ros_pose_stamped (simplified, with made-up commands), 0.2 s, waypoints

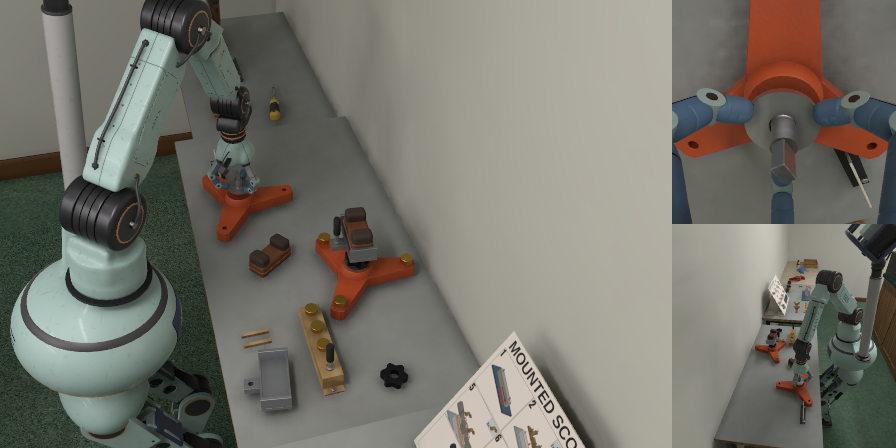R 272 350 78, 0 0 -100, -53 85 0, 49, tips 0 -33 136, 27 16 135, -29 15 136. Base. Camera 97 -1091 1237, 21 71 -67, 96 -28 1
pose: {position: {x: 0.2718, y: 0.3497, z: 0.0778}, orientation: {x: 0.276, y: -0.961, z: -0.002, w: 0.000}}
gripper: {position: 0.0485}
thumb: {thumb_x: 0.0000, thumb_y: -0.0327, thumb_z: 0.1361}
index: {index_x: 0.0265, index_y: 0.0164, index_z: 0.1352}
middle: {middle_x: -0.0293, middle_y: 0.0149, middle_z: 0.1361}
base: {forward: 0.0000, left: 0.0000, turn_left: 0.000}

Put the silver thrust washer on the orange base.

pose: {position: {x: 0.2718, y: 0.3497, z: 0.0722}, orientation: {x: 0.276, y: -0.961, z: -0.001, w: 0.001}}
gripper: {position: 0.0337}
thumb: {thumb_x: 0.0000, thumb_y: -0.0155, thumb_z: 0.1268}
index: {index_x: 0.0049, index_y: 0.0066, index_z: 0.1233}
middle: {middle_x: -0.0078, middle_y: -0.0005, middle_z: 0.1216}
